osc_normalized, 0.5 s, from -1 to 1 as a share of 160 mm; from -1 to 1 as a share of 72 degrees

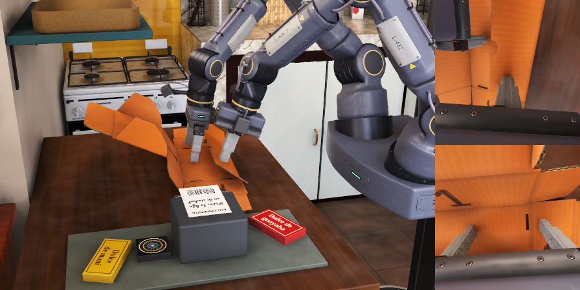R 551 -125 16, 18 -1 -98, -5 -100 0, 108. L 492 2 41, 35 -2 -94, -93 6 -35, 0. Base. Camera 763 1157 540, -20 -91 -37, -98 22 -1

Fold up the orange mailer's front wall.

[0.002, -0.001, -0.001, 0.000, 0.000, 0.000, -0.96, -0.317, 0.151, 0.155, 0.010, 0.185, -0.005, 1.00, 0.000, 0.000, 0.000]
